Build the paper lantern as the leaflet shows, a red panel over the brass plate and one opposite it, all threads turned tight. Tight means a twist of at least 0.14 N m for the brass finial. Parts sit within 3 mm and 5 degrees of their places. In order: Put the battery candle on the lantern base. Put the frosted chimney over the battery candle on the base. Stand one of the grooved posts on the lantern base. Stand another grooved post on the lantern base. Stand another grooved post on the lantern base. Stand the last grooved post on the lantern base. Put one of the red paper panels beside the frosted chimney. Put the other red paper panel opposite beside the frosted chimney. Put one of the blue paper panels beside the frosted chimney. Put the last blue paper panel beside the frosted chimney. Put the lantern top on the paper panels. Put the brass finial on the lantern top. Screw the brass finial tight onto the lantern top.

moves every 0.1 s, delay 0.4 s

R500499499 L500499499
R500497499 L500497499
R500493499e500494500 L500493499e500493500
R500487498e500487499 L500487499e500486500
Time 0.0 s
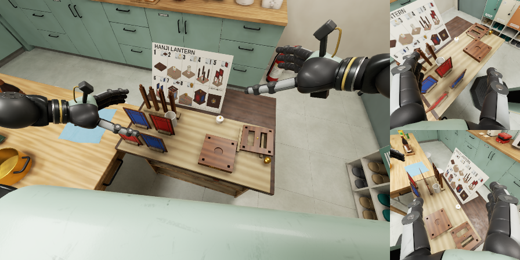C558 R550569338442549565569487571126t500425645i523574647m500574647r477574647e642573256 L448597327572556541542511410126t500576645i523426647m500426647r477426647e364586238 E506558

R500481498e500481500 L500481498e500481500
R500475498e500478502 L500475498e499478502
R501472499e500477504 L500472499e498476503
R500475499e499478503 L500475499e499477503
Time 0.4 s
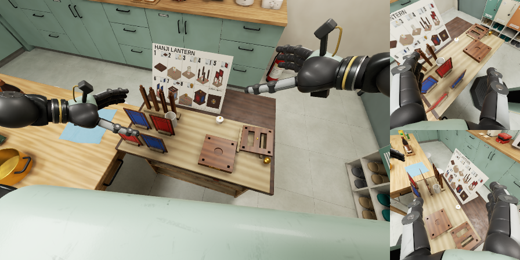C558 R550569338442549565569487571126t500425645i523574647m500574647r477574647e642573256 L448597327572556541542511410126t500576645i523426647m500426647r477426647e364587238 E506558

R500479499e500480501 L501479499e500478501
R500480499e500480500 L500479499e500479500
R500479498e500480500 L500479499e500479500
R500478498e500479500 L500478499e500478500
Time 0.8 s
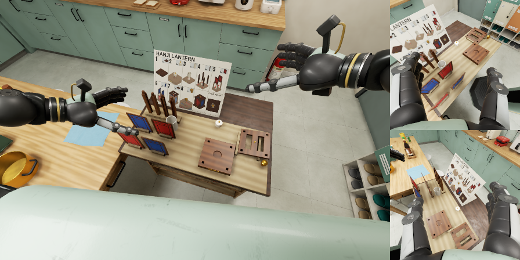C558 R550567338442549565569487571126t500425645i523574647m500574647r477574647e642573257 L448595328572556541542511410126t500576645i523426647m500426647r477426647e364586239 E506558

R500478499e500479500 L500478498e500478500
R501477499e500478500 L500477499e499477500
R501478499e500479500 L500478499e499477501
R500480498e500481500 L500480499e500480500
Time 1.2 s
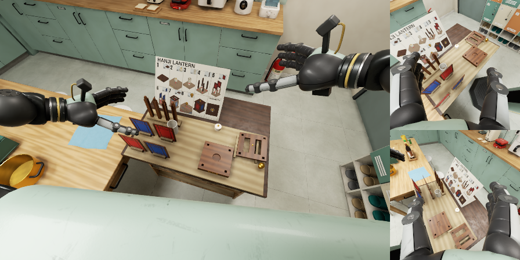C558 R550567338442549565569487571126t500425645i523574647m500574647r477574647e642573257 L448595328572556541542511410126t500576645i523426647m500426647r477426647e364587239 E506558

R500479498e500480501 L500479498e500480500
R500480499e500481500 L500480499e500479500
R500484499e500483497 L500484499e501480498
R500491499e500489497 L500491499e501487498
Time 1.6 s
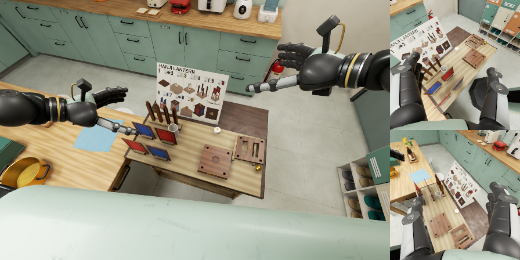C558 R550567338442549565569487571126t500425645i523574647m500574647r477574647e642573257 L448595327572556540542511410126t500576645i523426647m500426647r477426647e364586239 E506558

hold
hold
hold
hold
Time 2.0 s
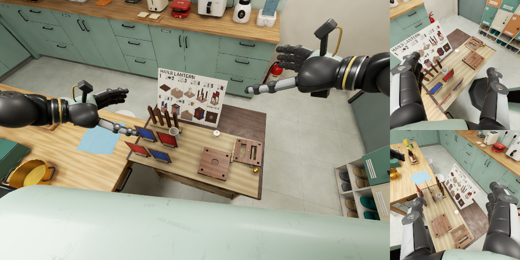C558 R550569338442549565569487571126t500425645i523574647m500574647r477574647e642574256 L448597328572556541542511410126t500576645i523426647m500426647r477426647e364587238 E506558

hold
B497502501
B488509503
B476517505
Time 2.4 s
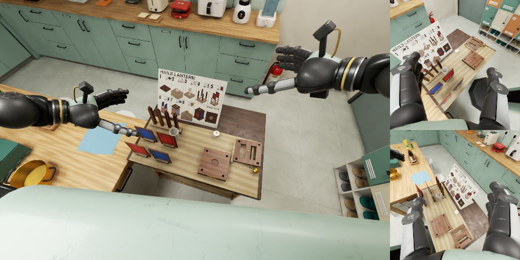C558 R550569338442550565569487571126t500425645i523574647m500574647r477574647e642573256 L448597328572556541542511410126t500576645i523426647m500426647r477426647e364586238 E506558

L496498494 B468523506
B468523506
B477516504
B490507502
hold
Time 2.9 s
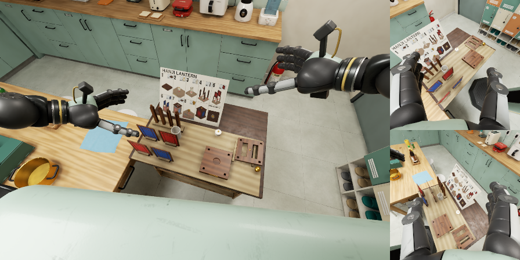C558 R550570337442549565569488571126t500425645i523574647m500574647r477574647e640572253 L448597326572557540542511410126t500576645i523426647m500426647r477426647e362586235 E506558

hold
hold
hold
hold
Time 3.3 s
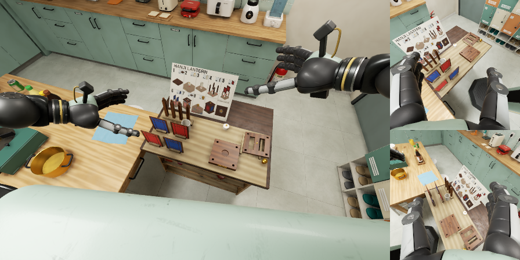C557 R551568339443549566569485571126t500425645i523574647m500574647r477574647e645573260 L449597329573555541542511410126t500576645i523426647m500426647r477426647e367586242 E506558

hold
hold
hold
R503501502
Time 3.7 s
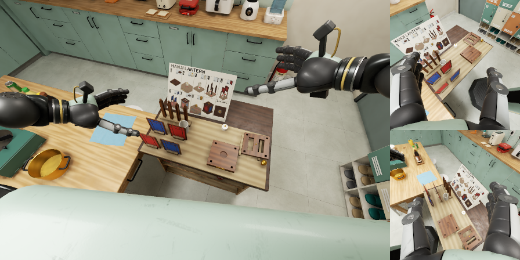C558 R550569338442549565569487571126t500425645i523574647m500574647r477574647e640573254 L448597327572556540542511410126t500576645i523426647m500426647r477426647e362586236 E506558

hold
Ri500506498r500506498
Ri500516492r500516492
Ri500516491r500516491
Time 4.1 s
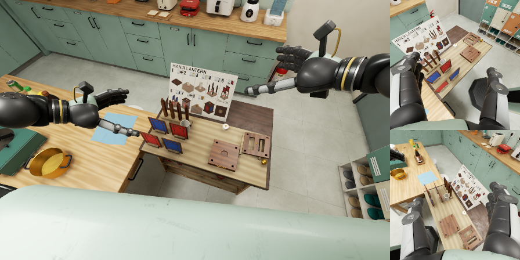C558 R550569339443549565569487571126t500425645i523574647m500574647r477574647e642573257 L448597328572556541542511410126t500576645i523426647m500426647r477426647e364586239 E506558

Ri500523485r500523485
Ri500516489r500516489
Ri500512491r500512491
hold
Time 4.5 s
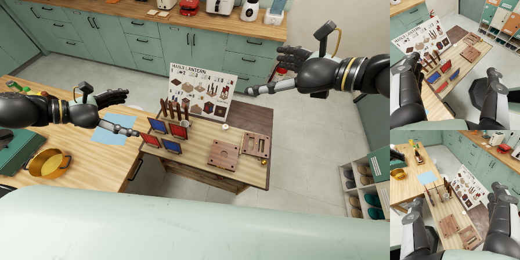C558 R550569338442549565569487571126t500425645i523579645m500574647r477579645e642573256 L448597327572556541542511410126t500576645i523426647m500426647r477426647e364586238 E506558

hold
L500506503500500497500t500498500i500502500m500502500r500502500
L501514511499501495500t500494500i500506500m500506500r500506500
L504524519499502492500t500491500i500509500m500509500r500509500
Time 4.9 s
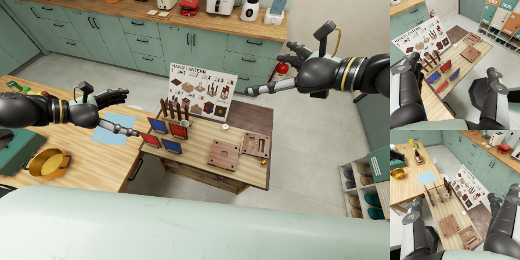C558 R550569338442549565569487571126t500424645i523601631m500574647r477601631e642573256 L448597327572556540542511410126t500576645i523426647m500426647r477426647e364586238 E506558

L509534525499503489500t500490500i500510500m500510500r500510500
L516540524498505489500t500490500i500510500m500510500r500510500
L523543521498506490500t500492500i500511500m500511500r500511500
L531542516499507492500t500493500i500511500m500511500r500511500
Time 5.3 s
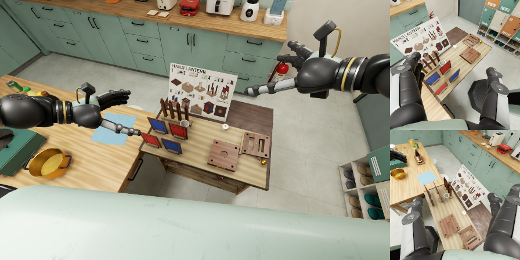C558 R550569338442549565569487571126t500424645i523602630m500574647r477602630e642573256 L449600330575553540542509410126t500573645i523429647m500429647r477429647e364587239 E506558

L538540512500509494500t500494500i500504500m500504500r500504500e519529536
L543537507500510495500t500494500i500504500m500504500r500504500
L547535503500511496500t500496500i500500499m500500499r500500499
L548532500501512498500t500498500i500504500m500504500r500504500
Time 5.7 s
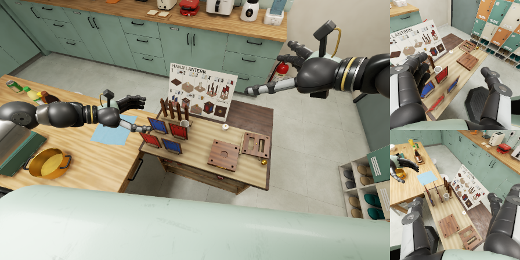C558 R550569338442550565569487571126t500424645i523602630m500574647r477602630e642573256 L456616340585542532535500406103t500562645i523441647m500441647r477441647e365589247 E506558

L549531497502513499500t500502499i500501500m500501500r500501500
L547528494502513500500t500499499i500502500m500502500r500502500
L543524492502512501500
L533518493502509501500t500488500i500506500m500506500r500506500
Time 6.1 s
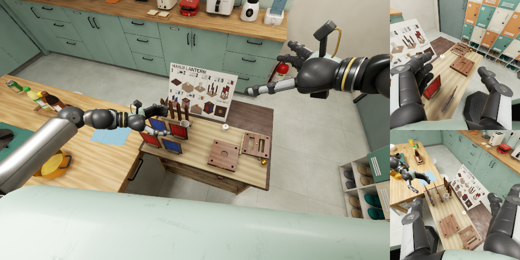C558 R550569338443550565569487571126t500424645i523602630m500574647r477602630e642573256 L474633344592534518520497402091t500556646i523447647m500447647r477447647e375602262 E506558

L520511495501506501500t500499500i500501500m500501500r500501500
L510505496t500498500i500499500m500499500r500499500
hold
hold
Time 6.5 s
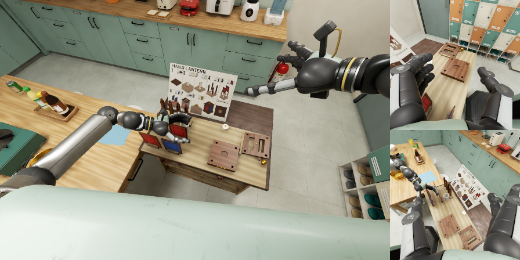C558 R550569338442550565569487571126t500424645i523602630m500574647r477602630e642572255 L495646342594533501501500400088t500555645i523449646m500449646r477449646e390612276 E506558

hold
hold
hold
hold
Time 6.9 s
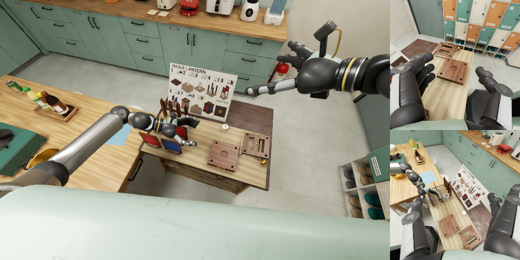C558 R550569338442549565569487571126t500424645i523602630m500574647r477602630e642572255 L500650341594534496495500400084t500552645i523450647m500450647r477450647e394614280 E506558

L499499498
hold
hold
L499499499
hold
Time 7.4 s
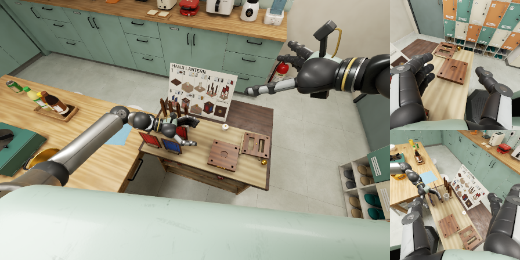C558 R550569338442549565569487571126t500424645i523602630m500574647r477602630e642572255 L500649341594534496496500400084t500552645i523450646m500450646r477450646e394613280 E506558

Rt500503500m500497500
Rt500507500m500494500
Rt500509500m500491500
Rt500511500m500490500
Rt500510500m500489500
Rt500508500m500489500
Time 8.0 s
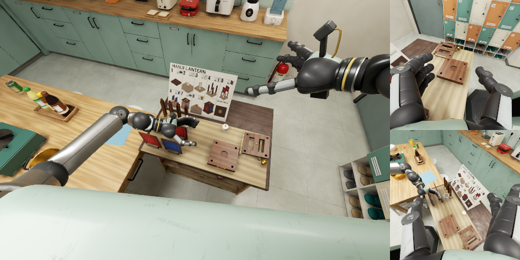C558 R550569338442549565569487571126t500426645i523602630m500572647r477602630e642573255 L500649341594534496496500400084t500552645i523450646m500450646r477450646e394613280 E506558

Rt500506499m500489499
Rt500505499m500489499
Rt500506500m500489500
R499499497t500507500m500489500
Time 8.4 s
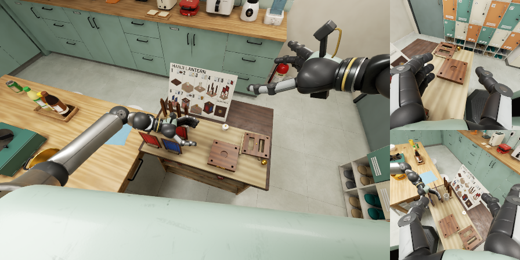C558 R550569338442549565569487571104t500438646i523602630m500559647r477602630e642573255 L500649341594534496496500400084t500552645i523450646m500450646r477450646e394613280 E506558

Rt500509500m500489501
R499498498t500509500m500488500
Rt500509500m500495500
Rt500509500m500495500
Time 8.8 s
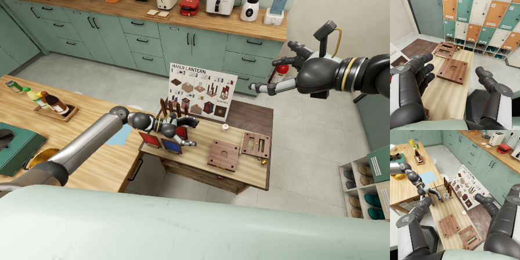C558 R550569338442549565569487571085t500444645i523602630m500546646r477602630e642573255 L500649341594534496496500400084t500552645i523450646m500450646r477450646e394613280 E506558

Rt500509500
Rt500509500
Rt500504500
Rt500505500
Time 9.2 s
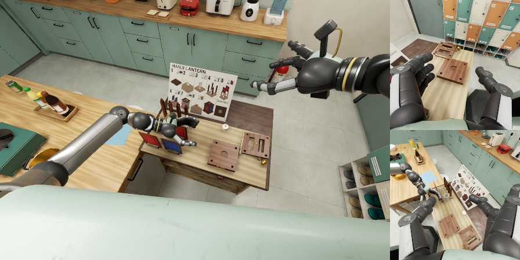C558 R550569337442549565569487571065t500453645i523602630m500536647r477602630e642572256 L500649341594534496496500400084t500552645i523450646m500450646r477450646e394613280 E506558

Rt500501500m500499500
R499500499t500505499i500499500m500491498r500499500
R497501500498500502500t500502500i500501499m500499500r500501499
R495503503496501503500t500503499i500501499m500498499r500501499
R493505505495501504500t500502500i500504496m500504501r500504496e496503510
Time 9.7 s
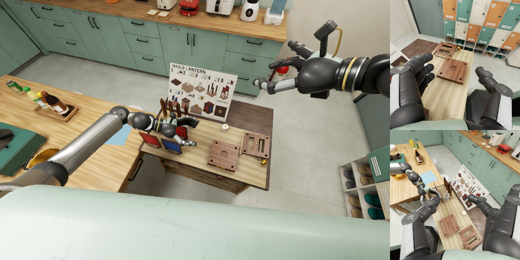C558 R550569337442549565569487571054t500462645i523602630m500533647r477602630e642572256 L500649341594534496496500400084t500552645i523450646m500450646r477450646e394613280 E506558

R490507507493500506500i500503497r500503497e495504512
R488509508491500507500e494505514
R485511509490501507500i500502498r500502498e492506518
R481513511488501508500e489504523
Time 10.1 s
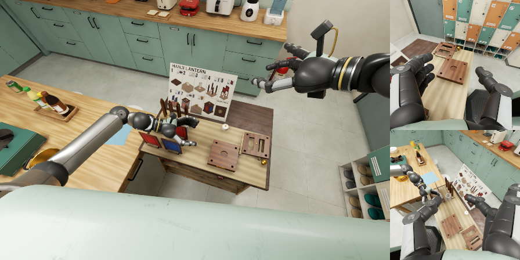C558 R548570339441550564570492571048t500464645i523600631m500530646r477600631e641573257 L500649341594534496496500400084t500552645i523450646m500450646r477450646e394613280 E506558

R478516512486501507500e489504525
R476519512484501507500e487502527
R474523512484502506500e485500528
R471526511483502504500e483499530
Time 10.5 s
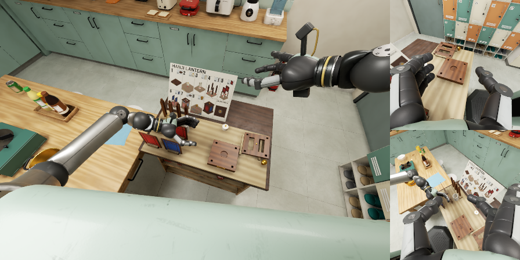C558 R543575343436552557571509570049t500466645i523600631m500532647r477600631e638575263 L500649341594534496496500400084t500552645i523450646m500450646r477450646e394613280 E506558

R470529510482502502500e481496532
R470533509481503500500e480493532
R471536508482504498500e478492532
R473538507483504496500e478487531
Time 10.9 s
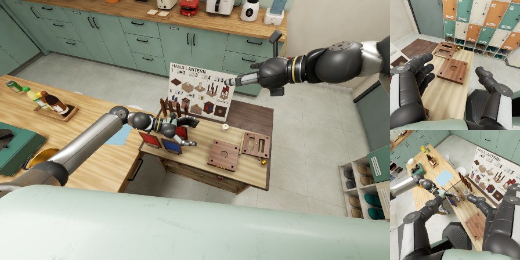C558 R532584348432558545570532564049t500466645i523600632m500532647r477600632e633576274 L500649341594534496496500400084t500552645i523450646m500450646r477450646e394613279 E506558

R478539506484505494500e476485530
R484541506485507491500e475483529
R490542506486508489500e473482528
R497541508488508487500e473479526
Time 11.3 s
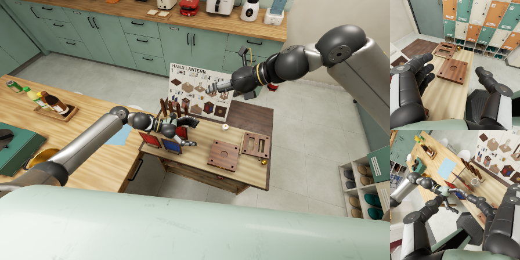C558 R519600352434569530573548549049t500466645i523600632m500532647r477600632e624573288 L500649340594534496496500400084t500552645i523450646m500450646r477450646e394613279 E506558

R504539510490509485500e474476523
R511535511493510485500e476476519
R518531514495511484500e474475518
R524526516498511484500e476477515
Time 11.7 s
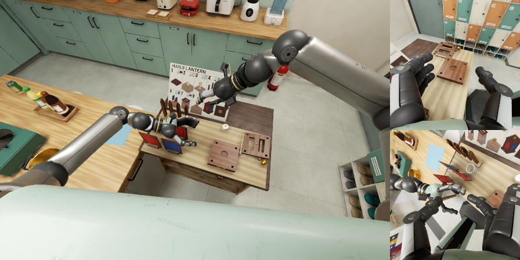C558 R514619355448583519584546530049t500466645i523600632m500532647r477600632e614566300 L500649340594534496496500400084t500552645i523450646m500450646r477450646e394614279 E506558

R528520517500511485500e479478513
R530515518501511486500e479479510 Le502500502
R531509520502510487500e479480509
R530505519502509488500e481481507
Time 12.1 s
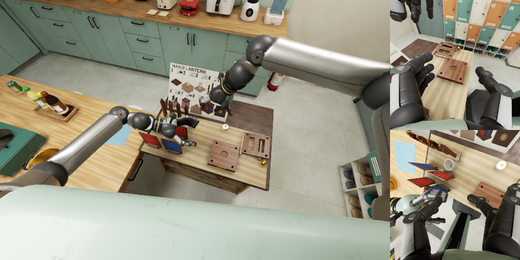C558 R520635362471594516595528512049t500466645i523600632m500532647r477600632e603556309 L500650340594534496496500400084t500552645i523450646m500450646r477450646e394614279 E506558

R528501517503508489500e484483505
R524499514504507491500e487489504
R520497512503506493500e489491503
R515497508502504495500e490494503
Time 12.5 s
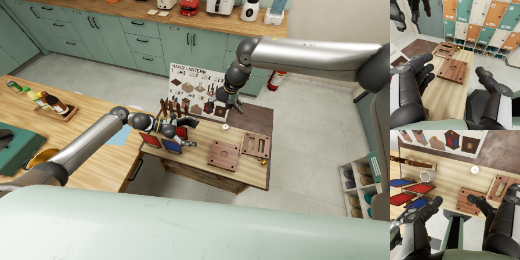C558 R534641370493598521600508497049t500466645i523600632m500532647r477600632e595546313 L500650340594534496496500400084t500552645i523450646m500450646r477450646e394613279 E506558

R510498504502502497500e494497502
R505499501
hold
hold
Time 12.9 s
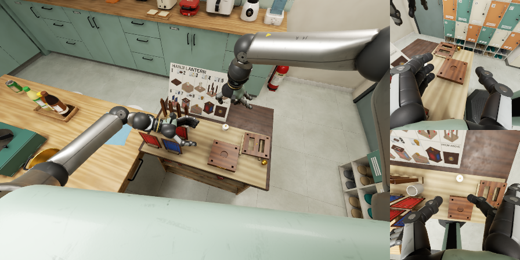C558 R544640377507597525599496487049t500466645i523600632m500532647r477600632e590540315 L500649340594534496496500400084t500552645i523450646m500450646r477450646e394613279 E506558

R500507500
R500518501499501500500
R500533503
R499546504
R500555503500500501500
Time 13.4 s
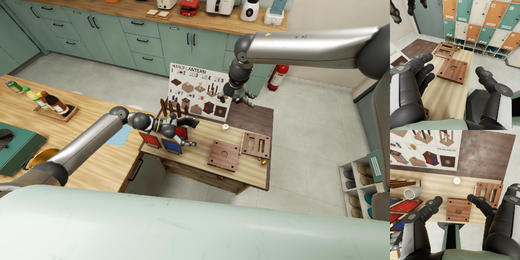C558 R546640378509596526599494486049t500466645i523600632m500532647r477600632e589539315 L500650340594534496496500400084t500552645i523450646m500450646r477450646e394614279 E506558

R501557502
R502559500
R502557499
R503553499
